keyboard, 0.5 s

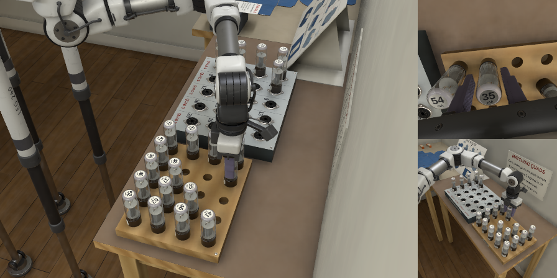R 44 784 727, 1 100 0, -19 0 -98, 42. Base. Camera 861, -1 69 72, 100 1 0

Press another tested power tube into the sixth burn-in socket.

> f2 x23
